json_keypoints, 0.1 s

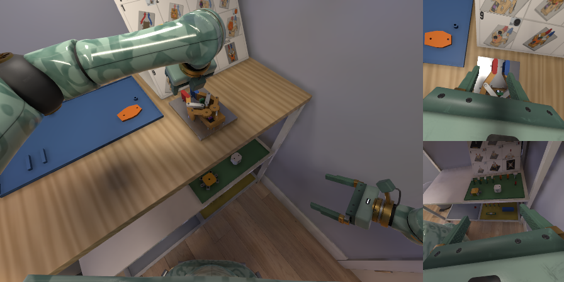R 381 -344 697, 55 65 -52, 77 -64 2, 110. L 609 83 911, 45 28 -85, 54 -84 1, 60. Base. Camera 194 1 1235, 57 1 -82, 2 -100 0
{"right": {"points": [315.3, -422.6, 759.9, 331.1, -303.0, 696.0, 431.3, -385.7, 698.3]}, "left": {"points": [555.1, 49.8, 1012.9, 630.7, 49.4, 911.5, 587.5, 116.7, 910.5]}, "base": [0.0, 0.0, 0.000]}

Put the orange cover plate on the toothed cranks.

{"right": {"points": [315.2, -422.4, 759.7, 331.0, -302.8, 695.8, 431.2, -385.5, 698.0]}, "left": {"points": [571.3, 71.2, 1016.4, 636.4, 86.2, 909.0, 575.4, 137.8, 909.0]}}
